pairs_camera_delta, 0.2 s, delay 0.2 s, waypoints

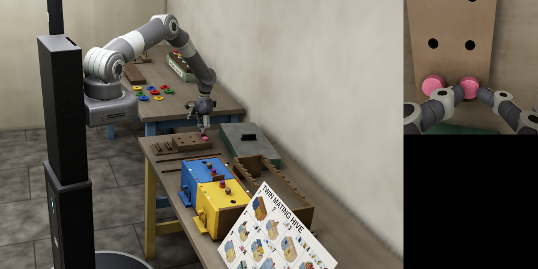R 1 -25 2352, -6 90 44, -35 -43 83, 15, tips 0 -20 175, 30 122 159, 0 18 178, -30 122 159. Base. Camera 1083, 6 -90 -44

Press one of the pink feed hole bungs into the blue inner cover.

position x=+0 y=+0 z=+0 grip=-15 thumb thumb_x=+0 thumb_y=+6 thumb_z=+0 index index_x=+0 index_y=+2 index_z=-2 middle middle_x=+0 middle_y=-7 middle_z=+0 ring ring_x=+0 ring_y=+3 ring_z=-2 | base forward=+0 left=+0 turn_left=+0.0
